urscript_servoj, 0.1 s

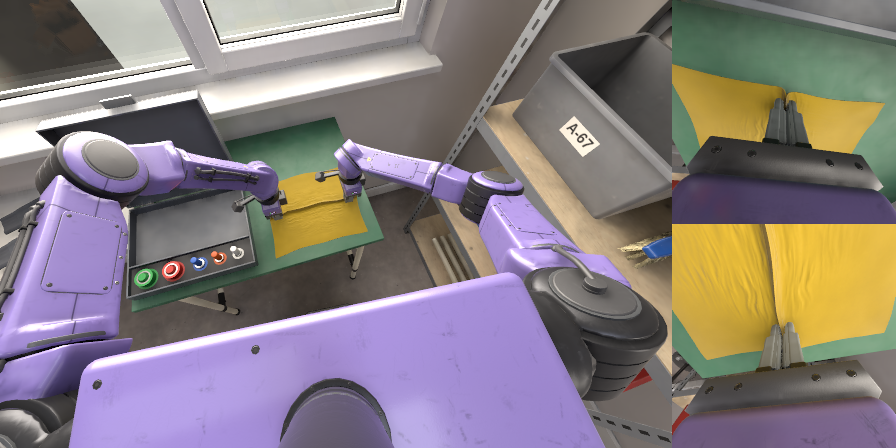R joints 54 27 99 73 36 87 -72, 524 -138 13, 0 0 -100, 100 7 0, 6. L joints 94 6 32 76 -52 -42 -20, 505 103 14, 1 0 -100, 100 8 1, 5. Torso joints 831. Base. Head -11 66. Camera 105 -12 763, 40 -8 -91, -20 -98 0
servoj([0.9408, 0.4766, 1.7284, 1.2746, 0.6210, 1.5242, -1.2572]) # right
rq_move(239) # right
servoj([1.6406, 0.0978, 0.5553, 1.3247, -0.9097, -0.7381, -0.3543]) # left
rq_move(241) # left
set_torso([0.831])
set_base([0.000, 0.000, 0.0000])
set_head([-0.1998, 1.1515])

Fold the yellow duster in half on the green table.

servoj([0.9440, 0.4791, 1.7273, 1.2771, 0.6231, 1.5262, -1.2593]) # right
rq_move(234) # right
servoj([1.6433, 0.1004, 0.5581, 1.3281, -0.9022, -0.7466, -0.3582]) # left
rq_move(236) # left
